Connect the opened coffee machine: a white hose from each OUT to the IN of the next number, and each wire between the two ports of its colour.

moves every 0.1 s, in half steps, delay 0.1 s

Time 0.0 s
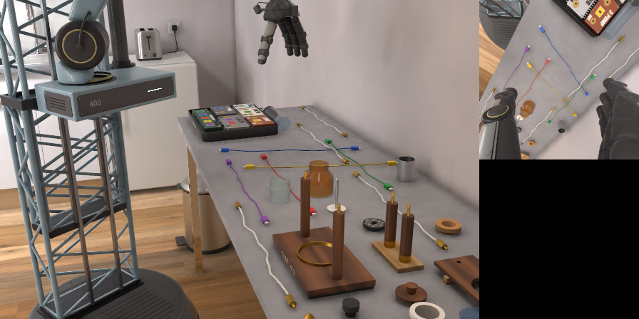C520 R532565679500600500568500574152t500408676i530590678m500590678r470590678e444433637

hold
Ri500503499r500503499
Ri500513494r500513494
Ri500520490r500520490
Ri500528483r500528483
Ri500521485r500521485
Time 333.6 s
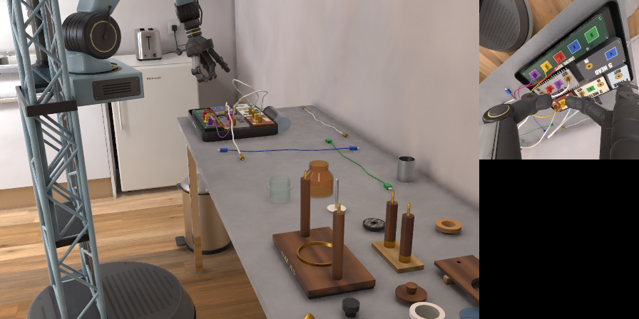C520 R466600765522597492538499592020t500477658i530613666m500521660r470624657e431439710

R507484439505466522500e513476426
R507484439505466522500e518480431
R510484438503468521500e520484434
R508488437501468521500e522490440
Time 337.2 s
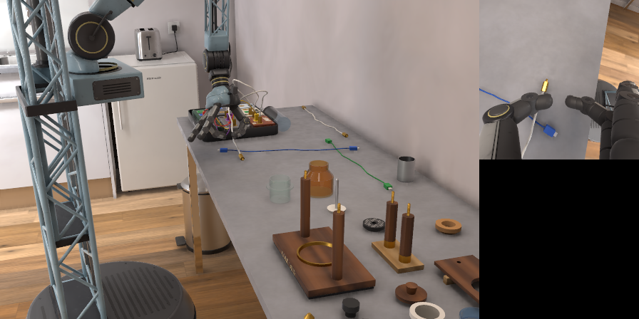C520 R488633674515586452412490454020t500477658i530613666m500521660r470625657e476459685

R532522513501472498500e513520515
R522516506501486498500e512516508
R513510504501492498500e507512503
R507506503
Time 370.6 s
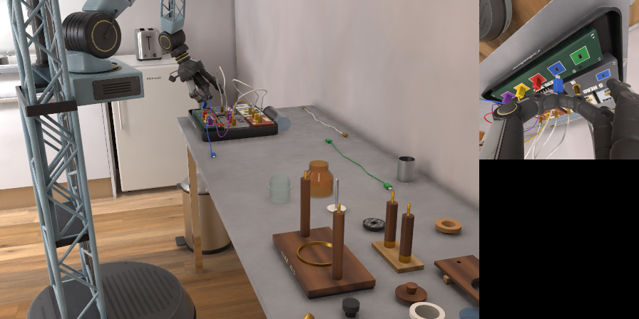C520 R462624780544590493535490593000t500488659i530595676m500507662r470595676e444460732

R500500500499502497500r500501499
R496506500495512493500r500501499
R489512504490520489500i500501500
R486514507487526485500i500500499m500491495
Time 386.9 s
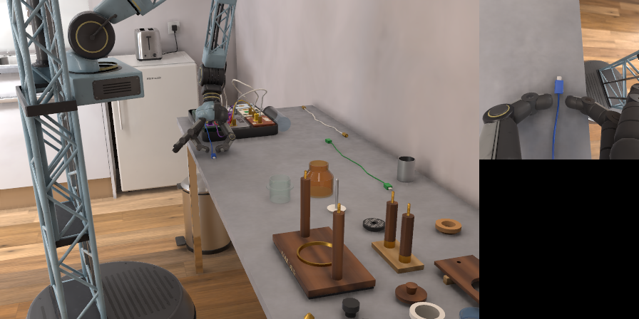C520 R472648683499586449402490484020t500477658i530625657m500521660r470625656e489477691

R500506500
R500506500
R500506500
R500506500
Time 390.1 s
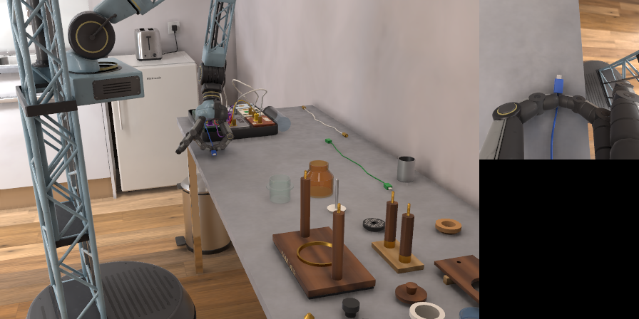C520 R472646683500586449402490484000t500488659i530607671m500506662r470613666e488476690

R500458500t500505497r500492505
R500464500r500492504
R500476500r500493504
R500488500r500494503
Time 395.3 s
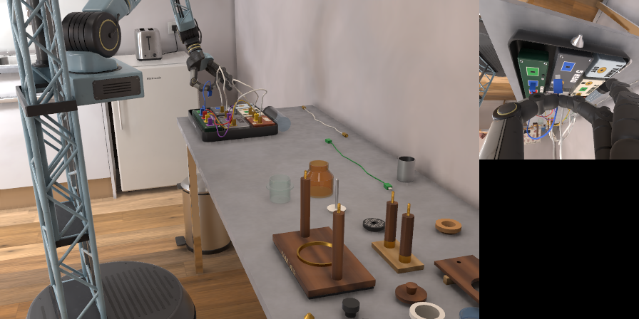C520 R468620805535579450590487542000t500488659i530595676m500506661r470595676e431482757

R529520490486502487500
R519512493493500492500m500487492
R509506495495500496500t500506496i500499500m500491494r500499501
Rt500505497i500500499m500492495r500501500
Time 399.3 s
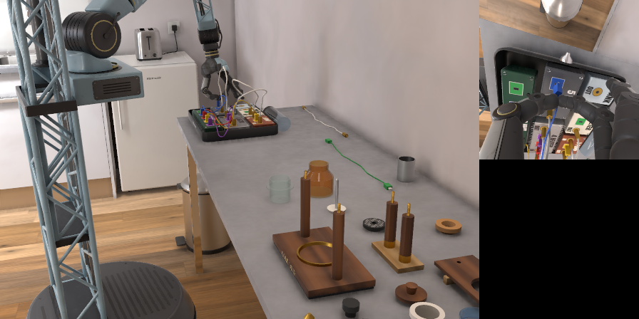C520 R475630806510599494590493543000t500488658i530594676m500506661r470595677e452473738

R503506499520500514500
R500506500518498513500
R500504500515500511500
R500492500507508508500
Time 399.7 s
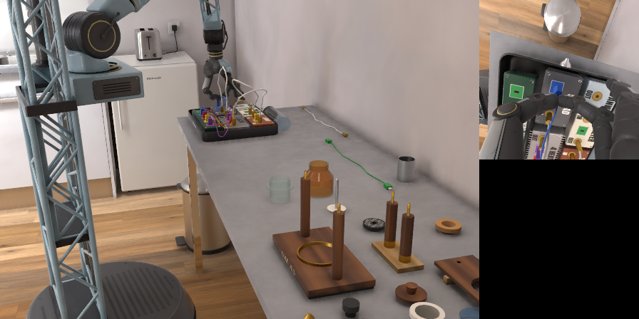C520 R475630807502600507590495543000t500488658i530594676m500506661r470594677e461472729

R500478500503520504500e500486487
R500476500498530499500e479480503
R498482499493536497500m500487492e464482520
R495492502488544497500m500486491
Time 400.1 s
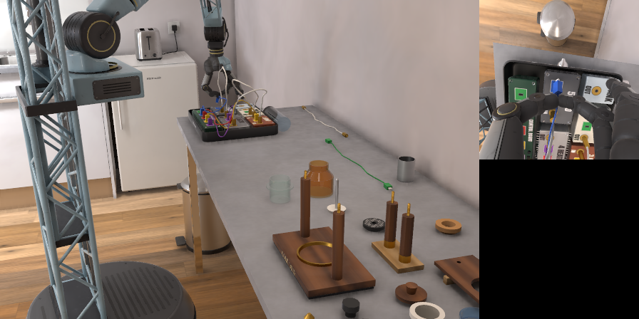C520 R475626807501600508596496528000t500488659i530594676m500506661r470594677e461470727

R495498502487550496500
R495498502487554496500
R496498500484554497500
R496498503483554499500
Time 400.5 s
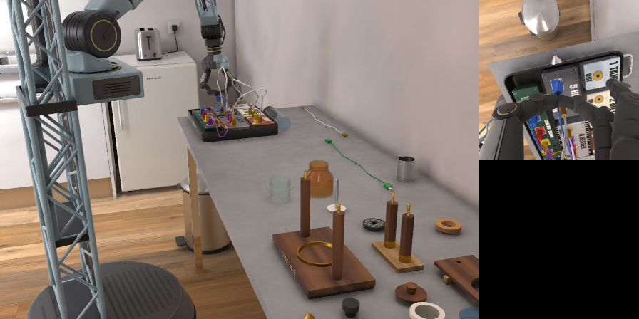C520 R474625807505600498600495493000t500488659i530594676m500506661r470594677e452468734

R497500501484554501500
R497498501485554504500e492524525
R497498501485554504500
R500498500487552505500
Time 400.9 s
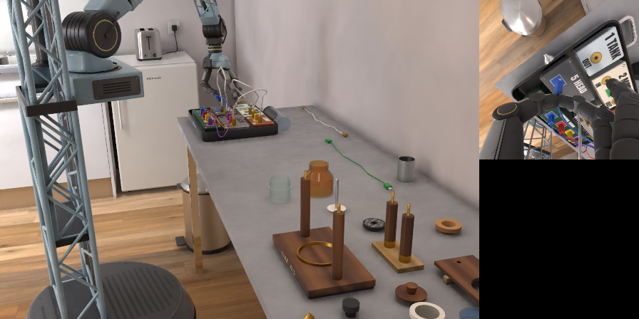C520 R473625807500599485589494456000t500488659i530594676m500506661r470594677e447472741

R497500501488550507500
R500498500490540506500
R500500500491528505500
R498500499495518502500
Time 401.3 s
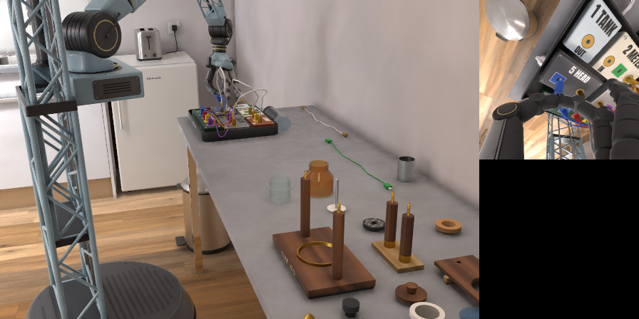C520 R473625807490597479571492430000t500488659i530594676m500506661r470594677e447477744

R500500500497510501500
R501500498499504502500m500488493
Rt500505497m500491495
Ri500501500m500492496r500501499
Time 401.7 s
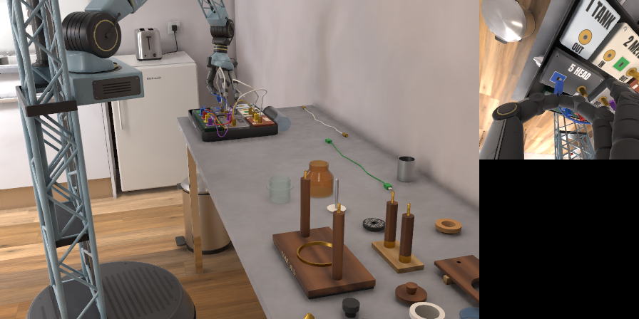C520 R473625807488597478566491425000t500488659i530594676m500506661r470594677e448478745

Ri500502500r500502499
Ri500502499
Rr500502499
R499504502493502505500i500501499
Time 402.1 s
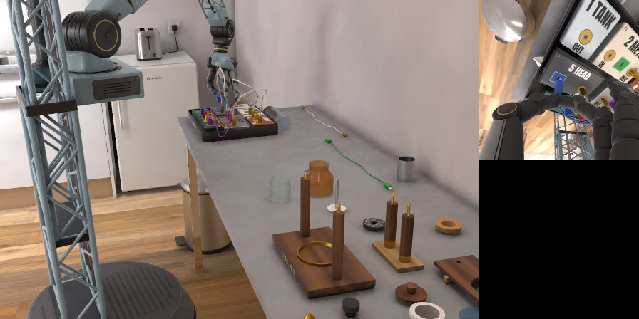C520 R473625807487597478566491425000t500488659i530596676m500506662r470596676e448478745

R497510505488502512500r500501499
R499514506485502513500m500492495
R498512504488502512500
R496510500492502507500e514530507
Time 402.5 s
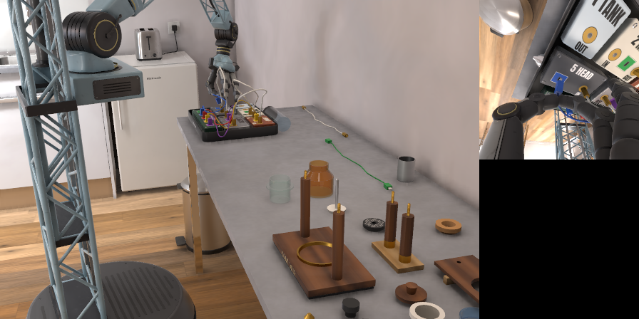C520 R473627808481593470566490425000t500488659i530597675m500506661r470597675e450485748

R495512497
R495510496
R495506493
R498506495
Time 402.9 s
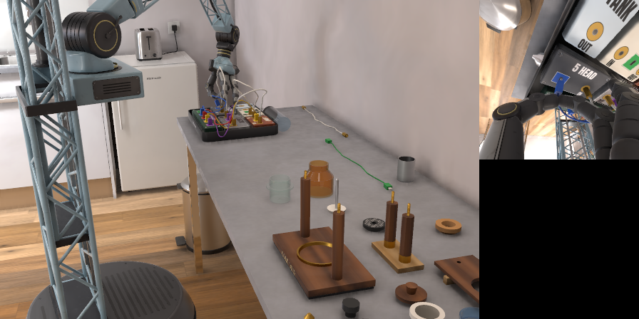C520 R471629807478592468565489425000t500488659i530597675m500506661r470597675e452489749

hold
R500502500
R500502500
R503502499
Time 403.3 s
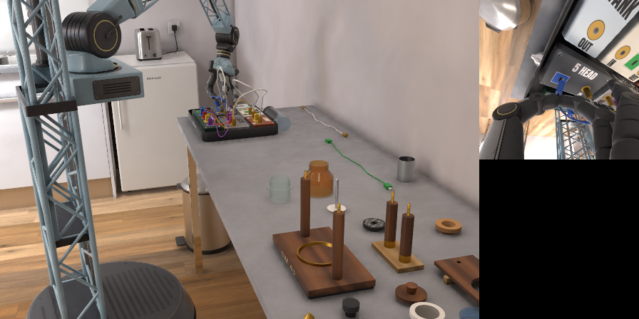C520 R471629807478592468565490425000t500488659i530597675m500506661r470597675e452489749

R506500501499500502500
R509498500496500505500
R512498499495500506500
R513500500495500506500
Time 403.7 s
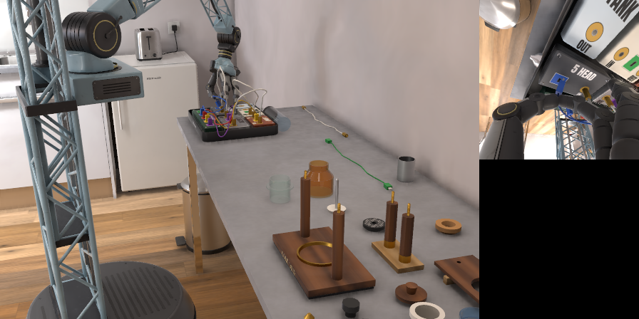C520 R473629807477591466566489425000t500488659i530597675m500506661r470597675e453490749

R513500500495502506500
R509500500
hold
hold
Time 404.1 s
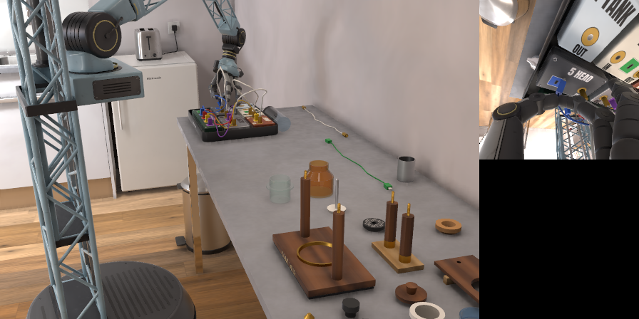C520 R475630807473589464565490425000t500488659i530597675m500506661r470597675e455495750

hold
hold
R497488501
R495476502502498501500
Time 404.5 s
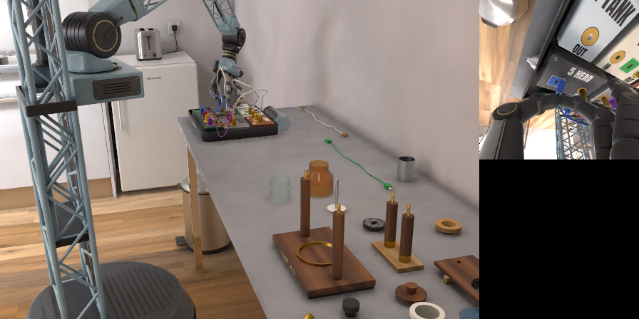C520 R475629807473589464565490425000t500488659i530597675m500506661r470597675e455495750

R490476502508498502500
R486486502510500503500
R488492503510502503500
R490494502
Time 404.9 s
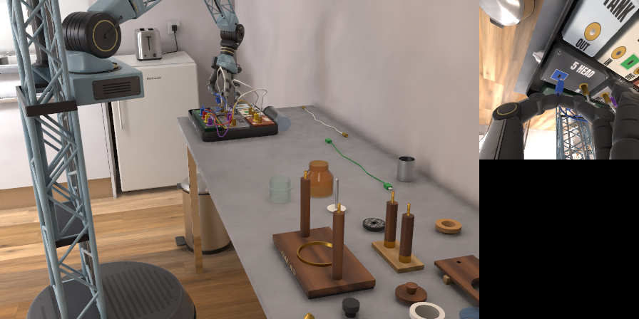C520 R472625807472591468566494425000t500488659i530597675m500506661r470597675e455490748

R496498500504500502500
R498498499
hold
hold
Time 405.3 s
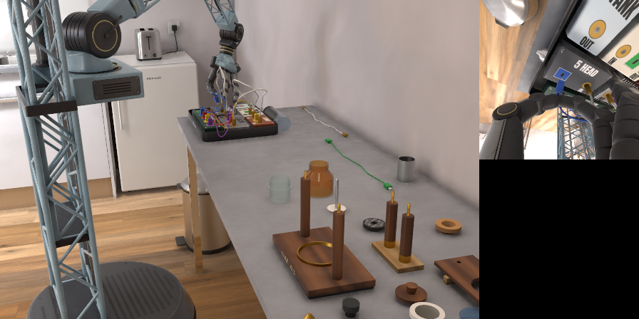C520 R471625808472591471566496425000t500488659i530597675m500506661r470597675e455488746

hold
R504508502502504501500
R508514502502506501500
R505516498502506501500
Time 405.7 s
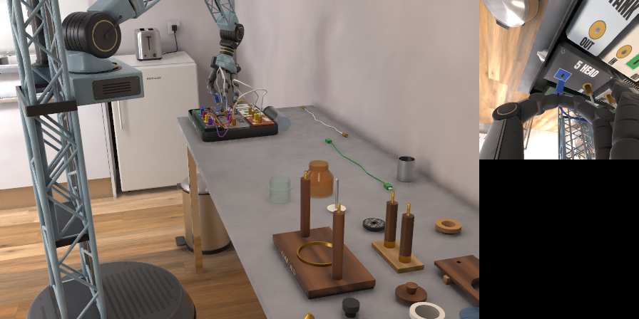C520 R472626808471591472565497424000t500488659i530597675m500506661r470597675e456488746

R499512497
R494510495
R494510495
hold
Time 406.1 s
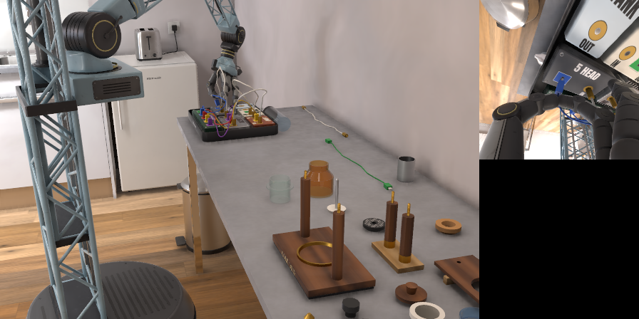C520 R472629807470591473563498423000t500488659i530597675m500506661r470597675e457490746

R499504497
hold
hold
hold
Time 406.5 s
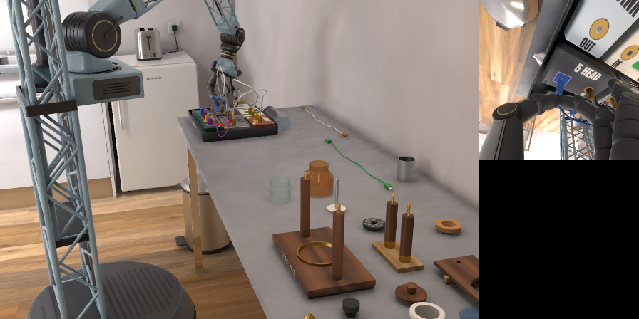C520 R471629807470591473563498423000t500488659i530597675m500506661r470597675e457490746

R500502500
hold
R503502499
R504500500497500501500
R507500499496500500500m500491495
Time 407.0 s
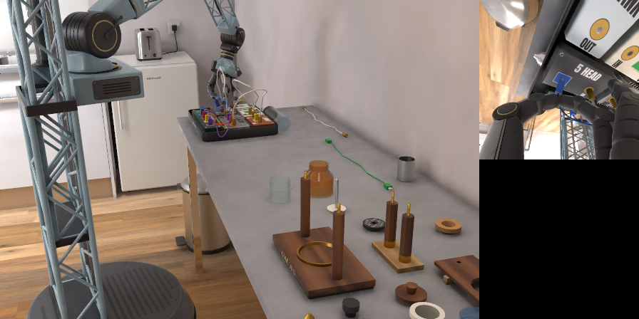C520 R471630807470591473563498423000t500488659i530597675m500506661r470597675e457490746

R509500500494500499500t500506496i500499501m500490494r500499501
R509500500495500497500t500507496i500498501m500489493r500498501
R509500500494500499500m500488493
R509502500494500499500t500508495m500487492
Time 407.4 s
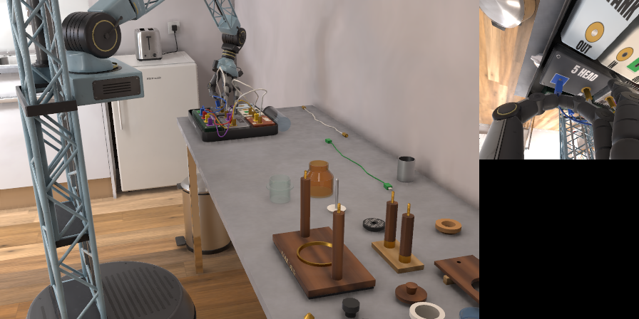C520 R473629807470591470563495423000t500488659i530596675m500506661r470597675e456492748

R512502499494500499500m500486491
hold
hold
hold
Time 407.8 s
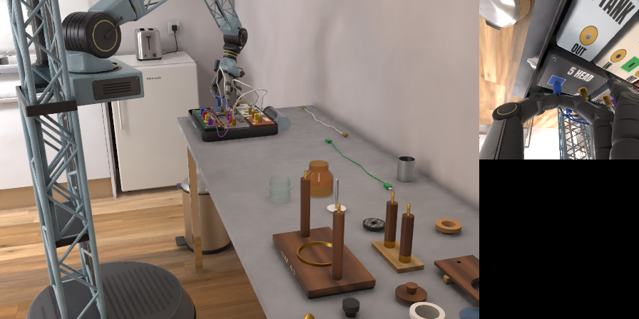C520 R475629807471589466563492423000t500488659i530595676m500506661r470595676e456494749

R497496501499500502500
R496490503499500506500r500499501
R496490503497500510500
R496492503498500513500t500506497i500499501m500489494
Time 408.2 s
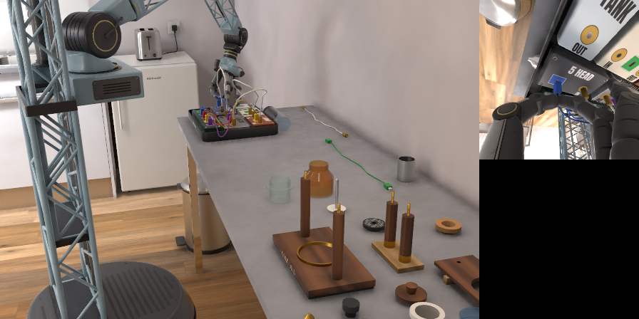C520 R474628807469589466563492423000t500488659i530595676m500506661r470595676e457495749

R496496505499500511500t500505498m500492496
R496498503498500508500t500505497i500501500r500501499
Ri500502499r500502499
Rm500492495
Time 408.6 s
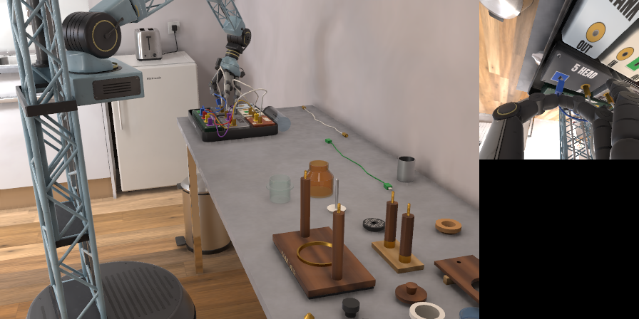C520 R473627808463586465563496423000t500488659i530595676m500506662r470594677e459498749

R500498500i500502499r500502499
hold
hold
hold
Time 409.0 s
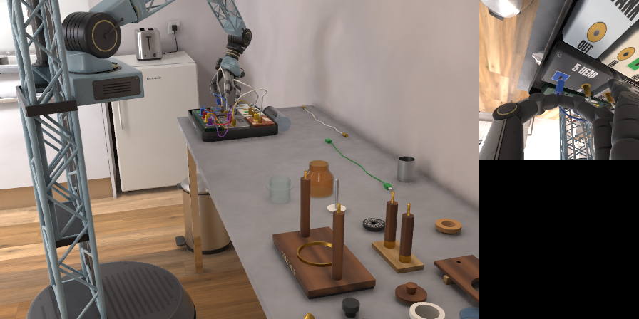C520 R473627808462586465564496423000t500488659i530597675m500506662r470597675e459498749

R501500498503506504500
R501502498505512509500r500501500
R503502495507516512500
R502502496508516511500e535500473
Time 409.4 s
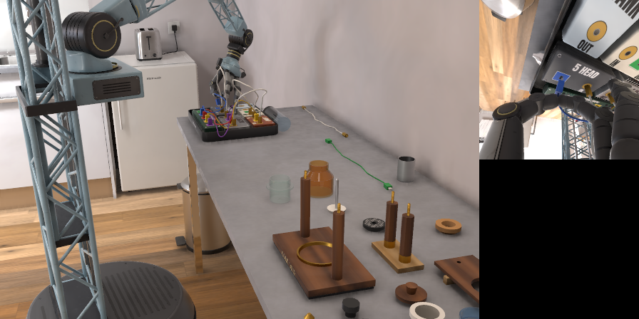C520 R473627808459585467561499420000t500488659i530597675m500506662r470597675e461499748

R499502497505512507500r500499500
R501504498503506504500
R498506499
R500502500
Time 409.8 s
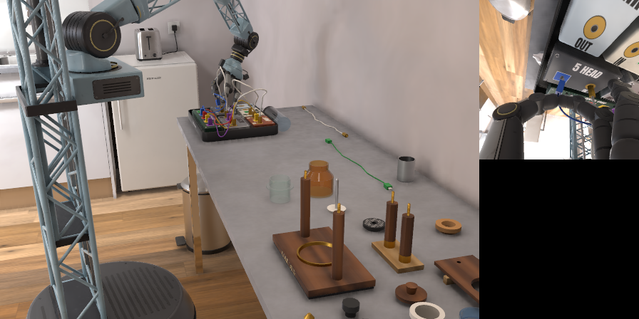C520 R473628807452584474554505416000t500488659i530597675m500506662r470597675e466499744

hold
hold
Rr500501500
hold
